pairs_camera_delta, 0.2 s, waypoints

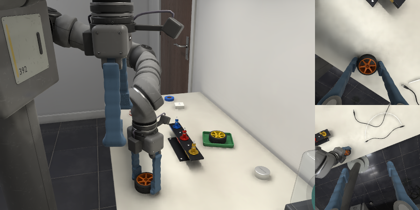R -67 25 437, 0 92 39, 2 39 -92, 124. L -33 214 700, 0 92 39, 69 28 -67, 63. Camera 491, 0 -92 -39

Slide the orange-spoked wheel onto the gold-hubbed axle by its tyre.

R: position x=+0 y=+0 z=+0 | L: position x=+1 y=-30 z=-11 rotation rx=+0.0 ry=-1.4 rz=-0.6 grip=-10
